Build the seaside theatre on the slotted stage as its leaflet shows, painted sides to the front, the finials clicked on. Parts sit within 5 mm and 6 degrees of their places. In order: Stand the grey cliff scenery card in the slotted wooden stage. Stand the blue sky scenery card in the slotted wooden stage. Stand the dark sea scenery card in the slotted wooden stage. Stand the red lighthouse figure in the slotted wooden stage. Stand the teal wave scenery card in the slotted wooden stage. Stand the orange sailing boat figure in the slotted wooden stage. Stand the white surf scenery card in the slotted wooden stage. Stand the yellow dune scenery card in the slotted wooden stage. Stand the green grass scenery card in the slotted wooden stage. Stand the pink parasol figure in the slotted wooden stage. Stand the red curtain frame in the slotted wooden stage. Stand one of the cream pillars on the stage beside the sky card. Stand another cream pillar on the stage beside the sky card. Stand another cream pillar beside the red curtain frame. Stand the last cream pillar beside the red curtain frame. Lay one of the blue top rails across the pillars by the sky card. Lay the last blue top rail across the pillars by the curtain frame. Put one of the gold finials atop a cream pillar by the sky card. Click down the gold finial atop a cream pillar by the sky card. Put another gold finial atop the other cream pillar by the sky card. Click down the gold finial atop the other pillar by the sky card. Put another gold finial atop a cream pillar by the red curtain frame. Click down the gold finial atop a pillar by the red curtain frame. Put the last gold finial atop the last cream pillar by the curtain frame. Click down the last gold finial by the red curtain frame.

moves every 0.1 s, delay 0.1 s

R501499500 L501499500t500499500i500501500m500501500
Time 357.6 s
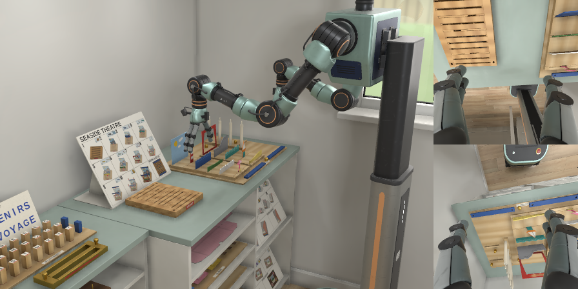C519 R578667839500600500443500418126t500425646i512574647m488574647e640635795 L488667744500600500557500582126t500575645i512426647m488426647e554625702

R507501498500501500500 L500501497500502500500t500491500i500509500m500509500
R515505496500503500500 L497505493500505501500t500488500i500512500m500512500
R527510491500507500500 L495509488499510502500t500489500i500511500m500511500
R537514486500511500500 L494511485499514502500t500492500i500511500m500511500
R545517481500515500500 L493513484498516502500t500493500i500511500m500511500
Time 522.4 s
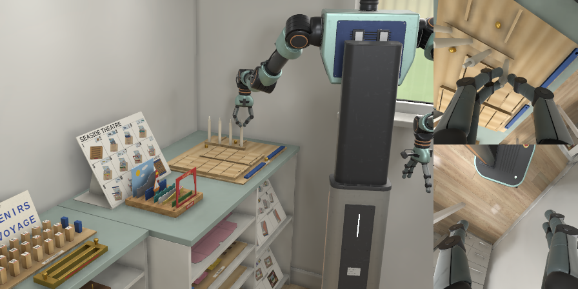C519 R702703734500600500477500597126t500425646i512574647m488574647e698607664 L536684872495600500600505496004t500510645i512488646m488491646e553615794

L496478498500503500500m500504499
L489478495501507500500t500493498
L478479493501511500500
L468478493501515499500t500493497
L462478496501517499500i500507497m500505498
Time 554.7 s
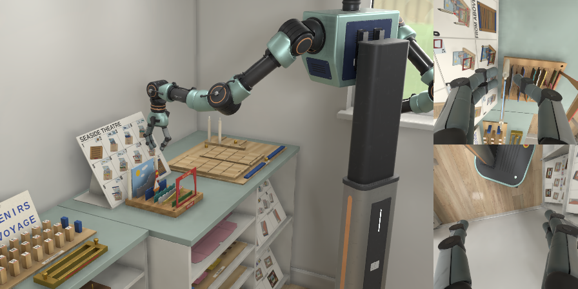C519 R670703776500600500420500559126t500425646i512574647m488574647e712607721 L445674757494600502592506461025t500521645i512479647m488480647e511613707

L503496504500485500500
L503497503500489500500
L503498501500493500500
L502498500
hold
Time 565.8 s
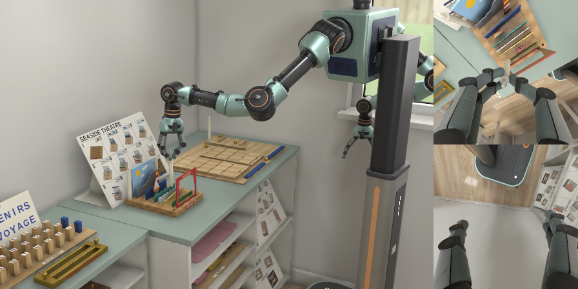C519 R666703807500600500404500529126t500425646i512574647m488574647e725607769 L462666705494600499592506539003t500512644i512490646m488495646e541611680

hold
L501503495500503501500
L500507489499506501500
L500510484498509502500
L500512481498513503500
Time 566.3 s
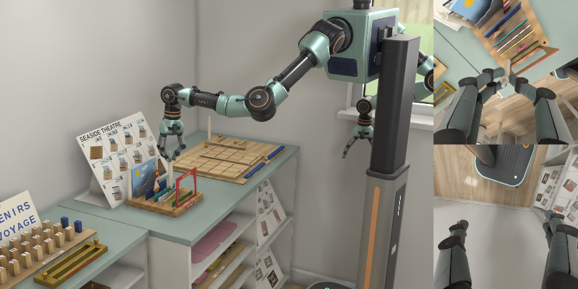C519 R666703807500600500404500529126t500425646i512574647m488574647e725607769 L462668703494600498594507533003t500512644i512490646m488495646e542611678

L500513480498515502500
L501513480499516501500
L505514482500517500500
L509514485501516498500
L511512490501512498500
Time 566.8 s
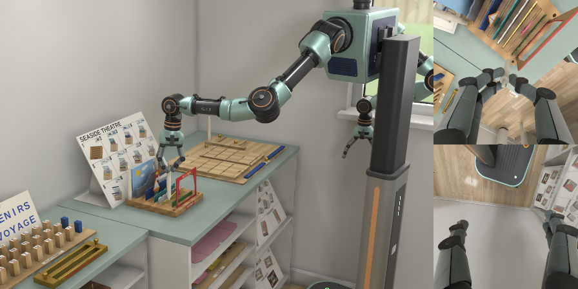C519 R666703807500600500404500529126t500425646i512574647m488574647e725607769 L463676693491600499599509506003t500512644i512490646m488495646e544610672

L511509496501509499500
L509506499501505499500
L505502500
L502500500500501500500
hold
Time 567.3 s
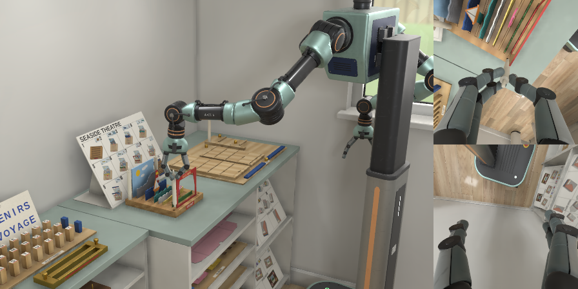C519 R666703807500600500404500529126t500425646i512574647m488574647e725607769 L466680691493600501600507495003t500512644i512490646m488495646e546610669

hold
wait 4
L500501500i500510496
L498503500
hold
L500501501
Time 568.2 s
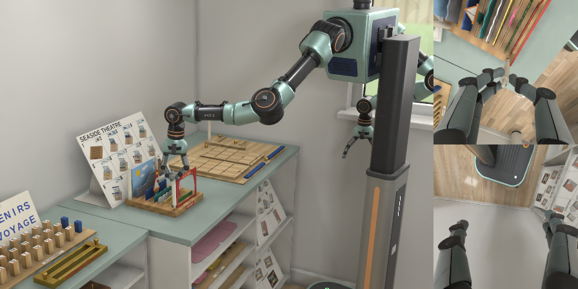C519 R666703807500600500404500529126t500425646i512574647m488574647e725607769 L465681691493600501600507494003t500512644i512490646m488495646e546611671

hold
hold
L501499500
hold
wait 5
Lm500502500
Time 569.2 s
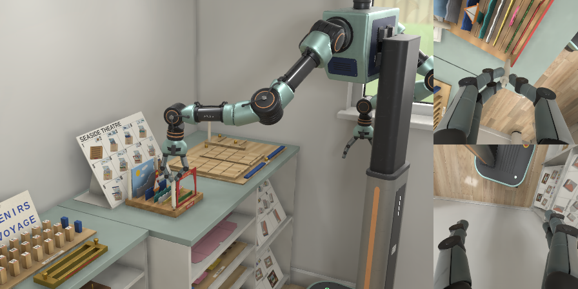C519 R666703807500600500404500529126t500425646i512574647m488574647e725607769 L465682691493600501600507494003t500512644i512490646m488495646e546611671

L500500501
L500502501
L501504501
L502504500t500495498i500508496m500501499
L501505500
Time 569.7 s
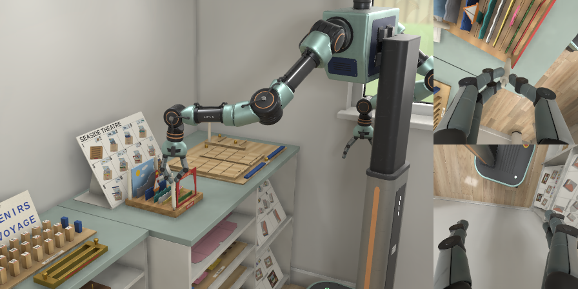C519 R666703807500600500404500529126t500425646i512574647m488574647e725607769 L465683691493600501600507494003t500512644i512490646m488494647e545611672

L502506500t500494498
L501498500t500493498i500508497m500502500
Lt500492497m500503499
hold
Li500508497m500504498
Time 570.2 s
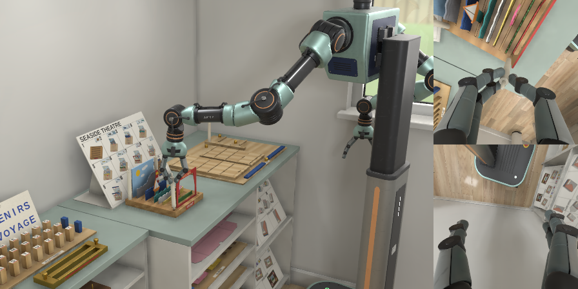C519 R666703807500600500404500529126t500425646i512574647m488574647e725607769 L465683690493600501600507494003t500512645i512491646m488494647e545611672

L502498501
hold
L502497500
L502493500500500501500
L503490500
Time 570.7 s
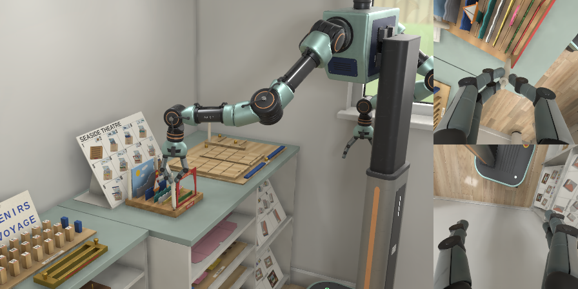C519 R666703807500600500404500529126t500425646i512574647m488574647e725607769 L465682691493600501600507494003t500512645i512491646m488494647e546611671

L503491500500500501500
L502494500t500491496i500509497m500504498
hold
hold
L501499501
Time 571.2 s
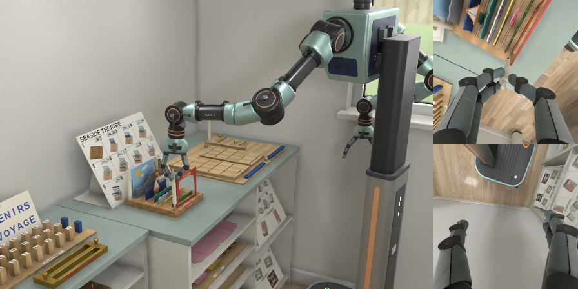C519 R666703807500600500404500529126t500425646i512574647m488574647e725607769 L466680691492600501600508494003t500512645i512491646m488494646e546610669

hold
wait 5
L499502500
L498504500
L499504500
L500503500
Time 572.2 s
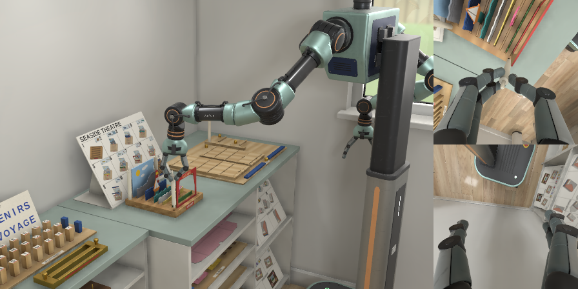C519 R666703807500600500404500529126t500425646i512574647m488574647e725607769 L465681690492600501600508494003t500512645i512491646m488494646e546611671

hold
hold
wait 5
L502498500
L502500500
L501502500
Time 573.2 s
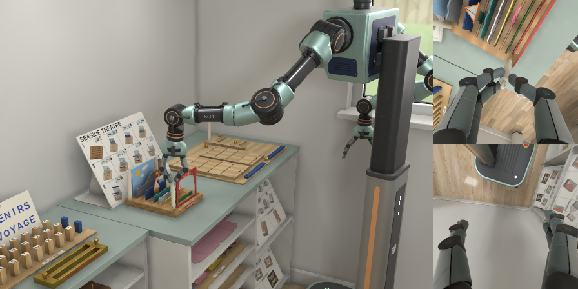C519 R666703807500600500404500529126t500425646i512574647m488574647e725607769 L465682690492600501600508494003t500512645i512491646m488494646e546611671

L501504501
L501505501
L501505501
L501504501
L501505501
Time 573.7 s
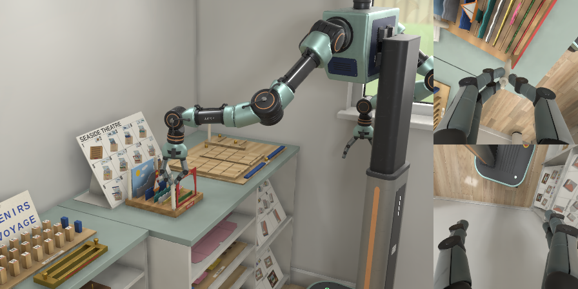C519 R666703807500600500404500529126t500425646i512574647m488574647e725607769 L465685690492600501600508494003t500512645i512491646m488494646e546612672

L501505500
hold
hold
Lt500492497i500508497m500505498
Lt500496498i500504498m500502499
Lt500501500i500499500m500499500
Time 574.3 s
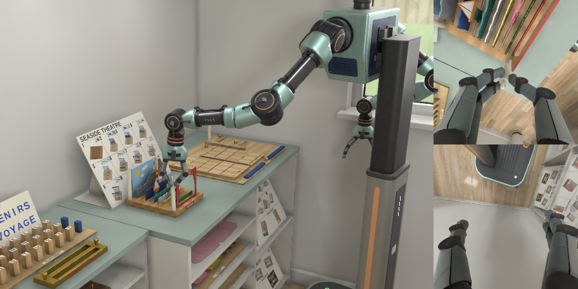C519 R666703807500600500404500529126t500425646i512574647m488574647e725607769 L465686690492600501600508494004t500513645i512491646m488494646e546612673

Lt500502500i500498500m500498500
Lt500503500i500497500m500497500
Lt500503500i500497500m500496500
Lt500509500i500491500m500486500
Lm500488500
Lt500504500
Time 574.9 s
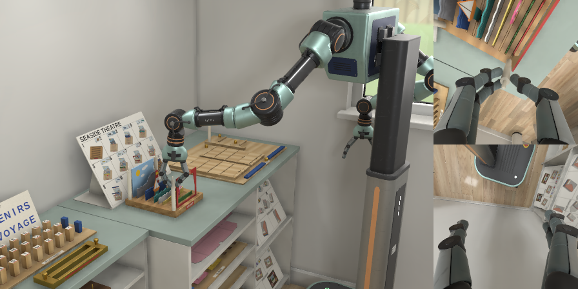C519 R666703807500600500404500529126t500425646i512574647m488574647e725607769 L465687690492600501600508494018t500520645i512484646m488485646e546612673

hold
hold
L501494501
L501487500
L502480500
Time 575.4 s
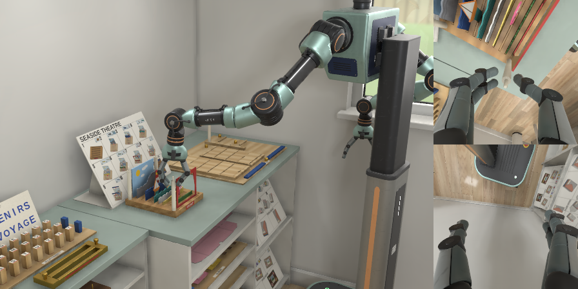C519 R666703807500600500404500529126t500425646i512574647m488574647e725607769 L465685690492600501599508494026t500522645i512479646m488479646e546612672

L502477500
L499477499500498500500
L496479496499495500500
L494481494499494500500
L494484494499494500500
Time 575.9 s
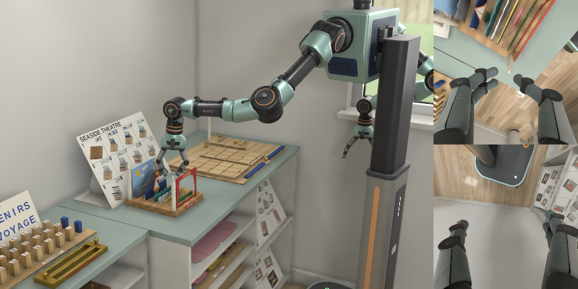C519 R666703807500600500404500529126t500425646i512574647m488574647e725607769 L463674689492600500600508499026t500522645i512479646m488479646e545608668

L496489495500495500500
hold
hold
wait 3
L501499501
hold
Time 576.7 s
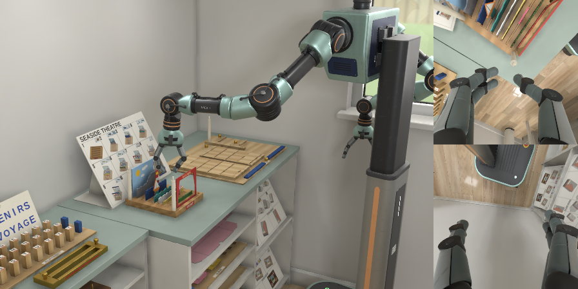C519 R666703807500600500404500529126t500425646i512574647m488574647e725607769 L462672687492600500600508504026t500522645i512479646m488479646e544607668

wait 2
B500500497
B501500491
B502500481
B504500471
B505500462
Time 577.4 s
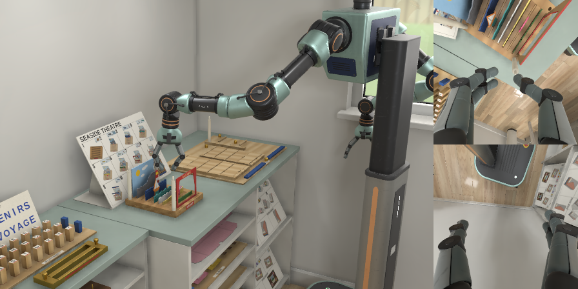C519 R669703806500600500406500534126t500425646i512574647m488574647e725607765 L459672697492600500600508499026t500522645i512479646m488479646e540607674

B506500453
B506499445
B507499438
B508499430
B509500424
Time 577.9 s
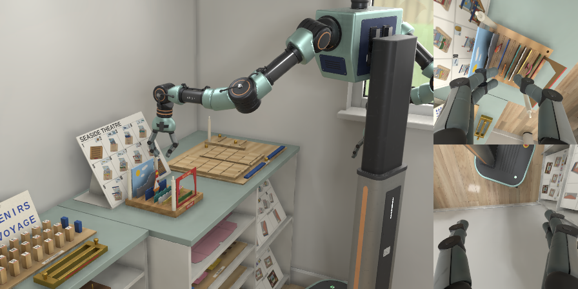C519 R679703803500600500415500552126t500425646i512574647m488574647e726607751 L451672738492600502597508479026t500522645i512479646m488479646e525607699

B510499420
B510499418
B510499415
B510499414
B510499416
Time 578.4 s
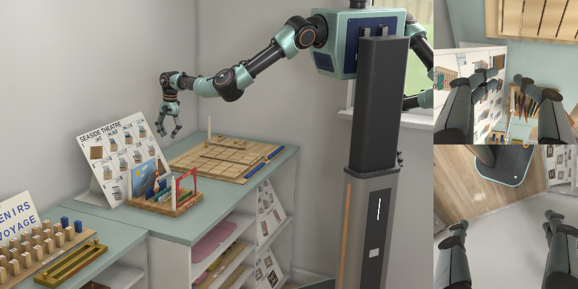C519 R691703795500600500434500575126t500425646i512574647m488574647e722607731 L455672800493600504587508451026t500522645i512479646m488479646e515607740

B510499416
B509499420
B509499422
B508500429
B508500435
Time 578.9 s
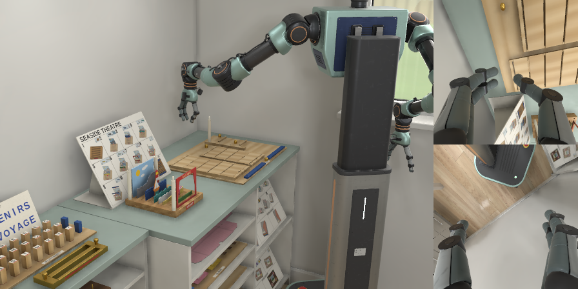C519 R701703783500600500458500591126t500425646i512574647m488574647e712607714 L476672855494600505569508428026t500522645i512479646m488479646e516607782

B507500439
B506499448
B505499456
B504500465
B503500474
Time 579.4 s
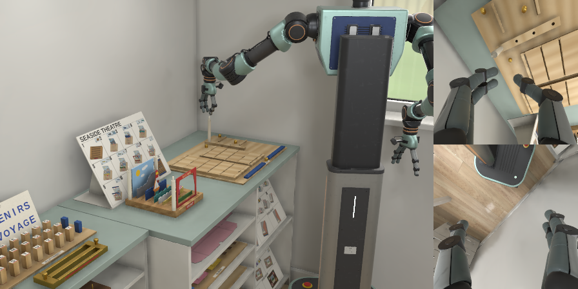C519 R706703775500600500475500597126t500425646i512574647m488574647e704607705 L498672886495600507555508417026t500522645i512479646m488479646e523607807

B502500485
L500499499500500500500
hold
hold
hold
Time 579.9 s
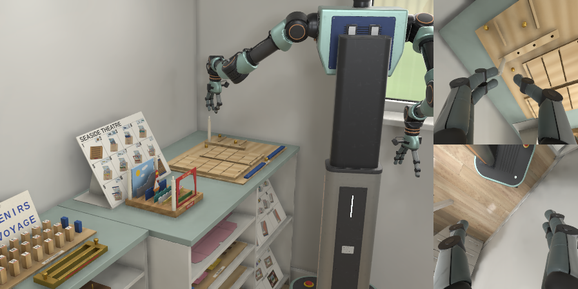C519 R706703773500600500478500597126t500425646i512574647m488574647e702607704 L501672891495600506553508416026t500522645i512479646m488479646e525607811

hold
L500499500t500502500i500498500m500498500
L496500501500498500500t500504500i500496500m500496500
L493502503499495499500
L490503504499494499500
L491503504499494499500
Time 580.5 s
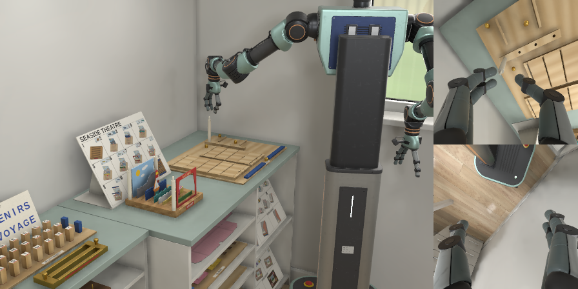C519 R706703773500600500478500597126t500425646i512574647m488574647e702607704 L499673892496600505557507418032t500525645i512476646m488476646e527606814

L494501502499496500500
L498500500499498500500
hold
hold
hold
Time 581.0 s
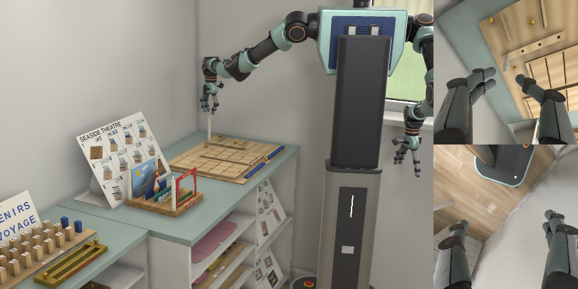C519 R706703773500600500478500597126t500425646i512574647m488574647e702607704 L496674892497600504561505421033t500526645i512475646m488475646e528606817

hold
L500506500t500497500i500504500m500504500
L500514500
L502521500t500496500i500504500m500505500
L501525499t500496500i500504500m500505500
L501522499i500504500m500505500
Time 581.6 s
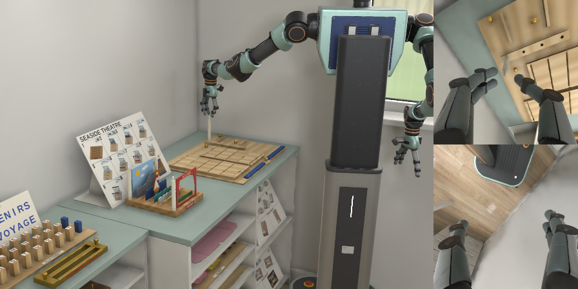C519 R706703774500600500478500597126t500425646i512574647m488574647e702607704 L496681893497600504561505421026t500522645i512479646m488480646e531607820

L501515500t500497500i500504500m500505500
L501507499t500497500i500504500m500505500
Lt500496500i500504500m500505500
Li500504500m500505500
Lt500496500i500504500m500505500
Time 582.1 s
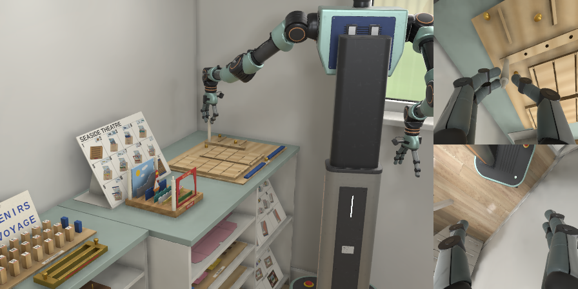C519 R706703774500600500478500597126t500425646i512574647m488574647e702607704 L496687893497600504561505421014t500517645i512485646m488487646e533608822

Li500504500m500505500
Lt500496501i500504500m500505500
Li500504500m500505500
L501498499t500500499i500501500m500501500
L501494499t500496497i500503498m500503498
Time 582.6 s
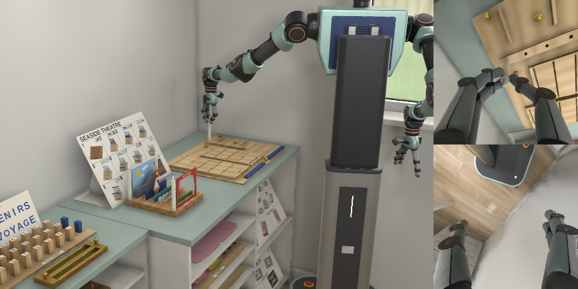C519 R706703774500600500478500597126t500425646i512574647m488574647e702607704 L496686893497600504561505421006t500514646i512489647m488492647e533608822

L501490499t500492496i500506497m500505497
L501483500t500490496i500507497m500506497
L502479499
L507479497501504499500i500507497
L516483494502509497500i500508497
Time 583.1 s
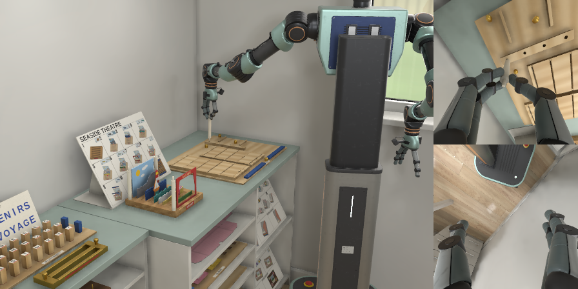C519 R706703774500600500478500597126t500425646i512574647m488574647e702607704 L496680893496600504560505421003t500512644i512489646m488494646e530607818

L529486490502514496500
L539488488503517496500
L541488487503517496500
L540488487503515495500
L532490490502511496500
